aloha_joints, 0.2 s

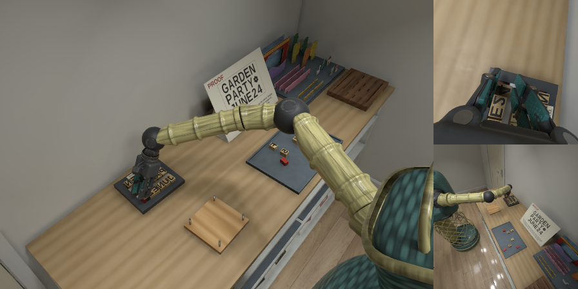R joints 96 26 66 73 -56 -56 -57, 904 -29 80, -1 42 -91, 100 1 -1, 31. Torso joints 696. Base. Camera 124 343 1149, 50 -50 -71, -70 -71 1
[1.676, 0.446, 1.144, 1.268, -0.971, -0.974, -0.989, 0.28, 0.696, 0.000, 0.000, 0.000]

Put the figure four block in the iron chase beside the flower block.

[1.673, 0.443, 1.147, 1.263, -0.969, -0.976, -1.000, 0.21, 0.696, 0.000, 0.000, 0.001]
